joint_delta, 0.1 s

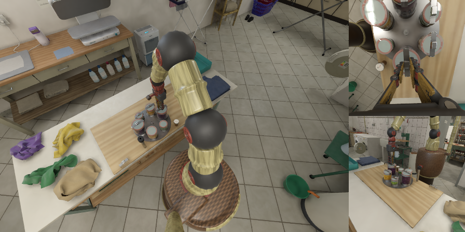R joints 13 22 31 94 0 33 75, 568 -126 165, 0 0 -100, 100 4 0, 17. Torso joints 327. Camera 35 149 1003, 42 -31 -85, -59 -80 0

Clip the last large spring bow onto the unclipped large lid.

R500503502498501496500491
